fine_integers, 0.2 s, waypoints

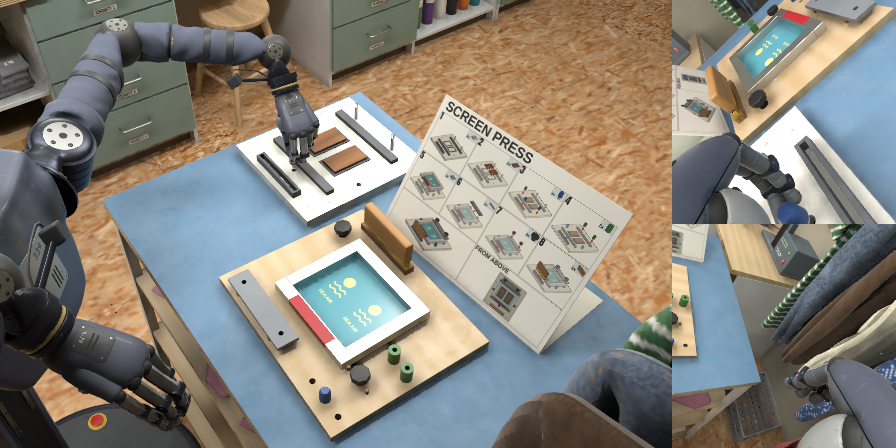R 362 -201 1199, 0 0 -100, 100 0 0, 96, tips 15 -12 123, 21 106 124, 4 106 125, -13 107 122, -28 104 102. L 392 557 926, 0 0 -100, -61 79 0, 14, tips 15 -30 125, 23 -59 126, 6 -60 125, -10 -42 59, -21 -41 54. Base. Camera 659 -585 1933, -10 68 -72, 99 15 0
36152,-20058,119927,-22213,-22213,2,9600,1494,-1206,12305,2111,10567,12423,395,10634,12532,-1254,10670,12162,-2815,10437,10222,39214,55682,92554,10069,-29736,-40,1409,1461,-2998,12478,2343,-5859,12561,630,-5955,12509,-966,-4205,5936,-2114,-4067,5368,0,0,0

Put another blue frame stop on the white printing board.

36182,-20092,119923,-22213,-22213,-1,9600,1492,-1200,12307,2112,10562,12425,393,10631,12533,-1256,10666,12164,-2816,10434,10224,39223,55606,92337,10045,-29668,-197,1,1541,-3461,12371,2333,-5665,12464,628,-5771,12426,-968,-4104,6010,-2069,-3992,5473,-1,1,3
